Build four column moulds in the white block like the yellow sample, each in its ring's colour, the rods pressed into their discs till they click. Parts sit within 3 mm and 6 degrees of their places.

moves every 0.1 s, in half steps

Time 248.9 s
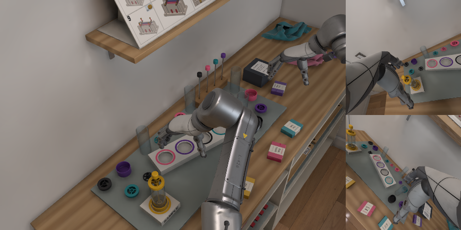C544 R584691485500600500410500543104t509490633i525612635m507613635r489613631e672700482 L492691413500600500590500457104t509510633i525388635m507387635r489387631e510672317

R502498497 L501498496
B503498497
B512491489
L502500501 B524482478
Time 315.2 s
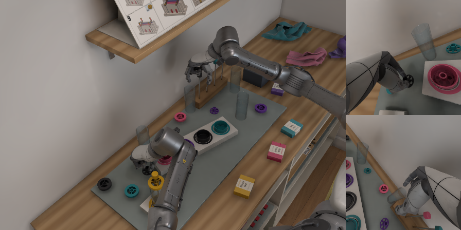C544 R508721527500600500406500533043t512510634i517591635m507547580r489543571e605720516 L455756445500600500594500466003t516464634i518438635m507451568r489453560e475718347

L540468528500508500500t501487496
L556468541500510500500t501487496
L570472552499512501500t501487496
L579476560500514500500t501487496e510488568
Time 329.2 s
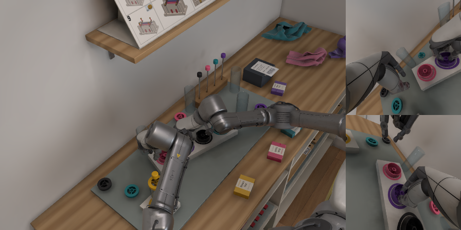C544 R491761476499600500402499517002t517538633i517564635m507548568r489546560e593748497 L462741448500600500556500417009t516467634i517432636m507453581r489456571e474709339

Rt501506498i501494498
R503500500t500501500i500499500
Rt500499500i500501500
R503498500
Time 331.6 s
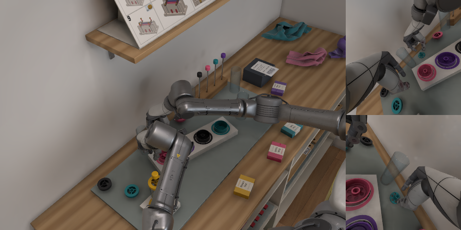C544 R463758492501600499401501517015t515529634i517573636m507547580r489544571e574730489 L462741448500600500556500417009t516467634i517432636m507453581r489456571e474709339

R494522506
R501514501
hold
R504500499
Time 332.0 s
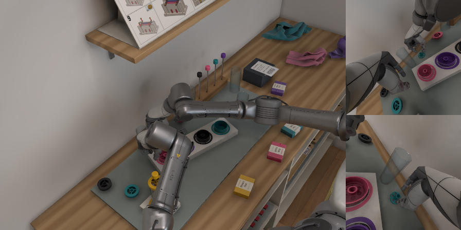C544 R463760492500600500401500517015t515529634i517573636m507547580r489544571e574731488 L462741448500600500556500417009t516467634i517432636m507453581r489456571e474709339

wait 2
R503498500
R503500500t501503500i500498500
R504508499t501506500i500495500
R506516500i500495500
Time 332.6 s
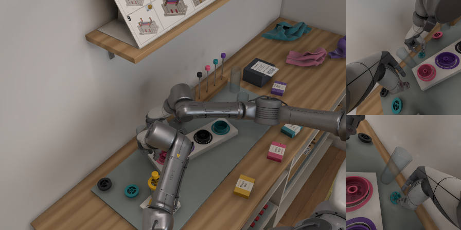C544 R463762492500600500401500517011t515531634i517571636m507547580r489544571e574732488 L462741448500600500556500417009t516467634i517432636m507453581r489456571e474709339

R506520500t501505500i500494500
R503518500t501504500i501494500
R503512500t501504500i501494500
Rt500499500i501494500e499494501
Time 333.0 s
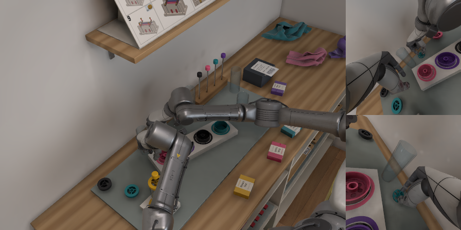C544 R463766492500600500401500517004t516536635i517565636m507547580r489544571e574734487 L462741448500600500556500417009t516467634i517432636m507453581r489456571e474709339

Rt500504498i500495498
R503500500t501510497i501491496m500500497r500500497
Rt502515495i502489495
R504496499t502514496m500500496r500500497
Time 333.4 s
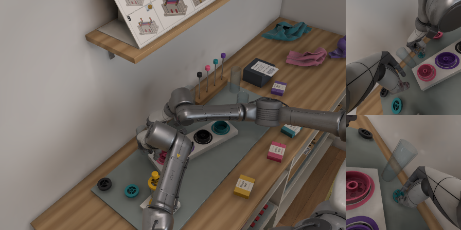C544 R463766492500600500401500517002t516536634i517562635m507547578r489544569e575734488 L462741448500600500556500417009t516467634i517432636m507453581r489456571e474709339

R504486499t501514496m500500497r500500497
R503474500t501513496m500500497r500500497
R503464500t501512496i501488496m500500497r500500497
R503462500t501512496m500500497r500501497
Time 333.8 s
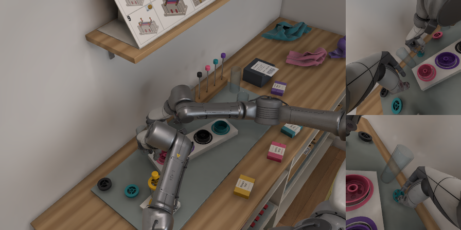C544 R463762492500600500401500517002t516537634i517563635m507547574r489544565e574732488 L462741448500600500556500417009t516467634i517432636m507453581r489456571e474709339

R503468500
R503478500t501512497m500500497r500501497
R503488500t501512497i502488496m500500497
Rt501512496m500500497r500501498
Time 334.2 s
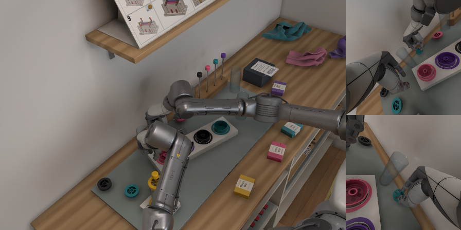C544 R463757492500600500401500517002t516537634i517563635m507548570r489545562e573729489 L462741448500600500556500417009t516467634i517432636m507453581r489456571e474709339

Rt501512496m500501497
Rt501512496r500501499
R508496500t501512496
R524492502t501512496
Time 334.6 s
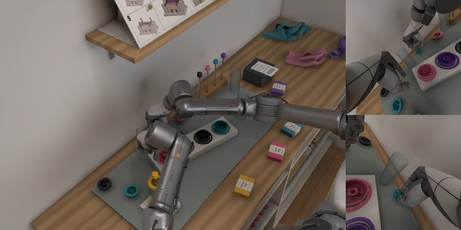C544 R463757492500600500401500517002t516537634i517563635m507549568r489546561e574729489 L462741448500600500556500417009t516467634i517432636m507453581r489456571e474709339

R544488505t501512496
R565484507t501512496
R583480509t501512496
R599478511t501512496
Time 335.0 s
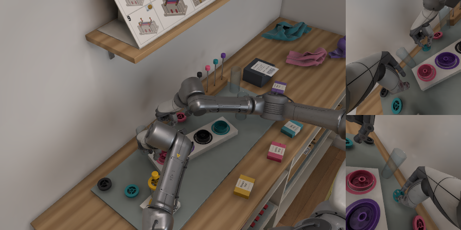C544 R475754494499600500402499517002t516537634i517563635m507549568r489546560e583735497 L462741448500600500556500417009t516467634i517432636m507453581r489456571e474709339

R606476512t501512496
R609476512t501512496
R611478512t501512496
R611480512t501512497
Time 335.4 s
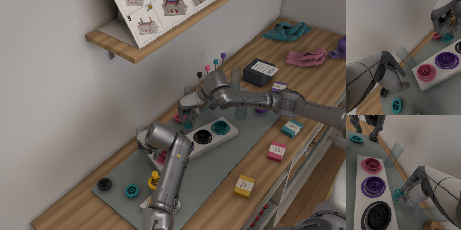C544 R498749496499600501402499517002t516537634i517563635m507549568r489546560e600740507 L462741448500600500556500417009t516467634i517432636m507453581r489456571e474709339

R611484512t501512497
R607490511t501512496
R599496511t501512496
R582508510t501512496
